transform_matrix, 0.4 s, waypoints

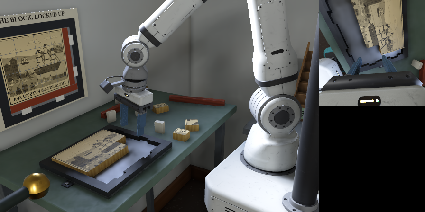R 384 229 77, 14 1 -99, 99 -10 14, 60. Base. Camera -201 803 461, 60 -71 -37, -78 -63 -4
matrix: 0.100 0.985 0.140 0.384 0.995 -0.102 0.007 0.229 0.022 0.139 -0.990 0.077; gripper: 0.060
base: 0.000 0.000 0.000

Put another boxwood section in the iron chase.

matrix: 0.519 0.853 0.064 0.355 0.854 -0.520 0.005 0.109 0.037 0.052 -0.998 0.081
